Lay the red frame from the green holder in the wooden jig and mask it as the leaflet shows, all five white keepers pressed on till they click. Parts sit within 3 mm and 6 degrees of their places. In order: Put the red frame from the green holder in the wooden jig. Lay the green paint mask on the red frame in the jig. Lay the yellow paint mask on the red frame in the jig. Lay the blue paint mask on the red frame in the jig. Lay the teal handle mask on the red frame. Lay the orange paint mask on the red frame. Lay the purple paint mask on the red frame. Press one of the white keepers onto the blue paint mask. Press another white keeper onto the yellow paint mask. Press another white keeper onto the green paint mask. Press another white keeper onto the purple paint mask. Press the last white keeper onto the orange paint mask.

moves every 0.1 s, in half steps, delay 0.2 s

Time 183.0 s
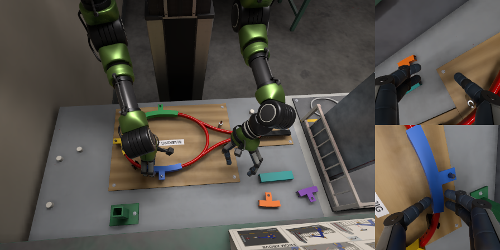C562 R470690309499595470490470405030t500477645i512524646m488523647e441610388 L553678306506588452424535555061t500540646i512462647m488461647e550609406

R501428502 L643542495541568451500
R501452502 L646542496547564458500
L643542495550558466500
L623536495541544476500
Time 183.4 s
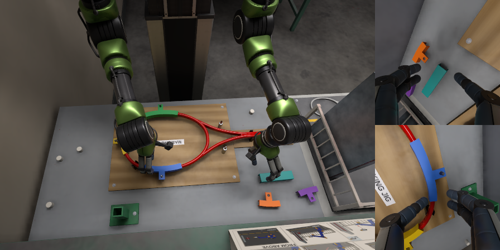C562 R470678309499595470490470405034t500474645i512525646m488525647e441610390 L575685305515591462462541583061t500540646i512461647m488461647e553610391

L594526498532528484500
R499496503 L558514501
hold
L511500503503502498500
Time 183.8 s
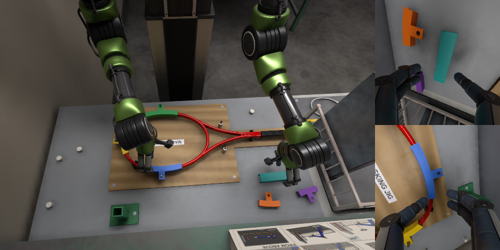C562 R470676309498595470490470405035t500474645i512525646m488525647e441610390 L594691304520595478488525596061t500540646i512461647m488461647e558608378

L501500502502502499500
R498500501
hold
hold
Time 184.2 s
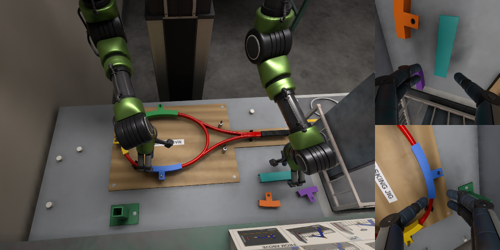C562 R470676309498595470490470405035t500474645i512525646m488525647e441610390 L596691305521596480490522597061t500540646i512461647m488461647e559608376

hold
hold
R498498501 L499498503
hold
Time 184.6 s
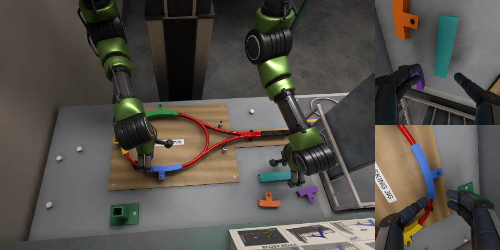C562 R470676309498595470490470405035t500474645i512525646m488525647e441610390 L596691304521596480490522597061t500540646i512461647m488461647e559608376

hold
L499516503t500495500i500505500m500505500
L499534503
L499546503t500495500i500505500m500505500
L499548503t500495500i500505500m500505500
L498542501t500495500i500505500m500505500
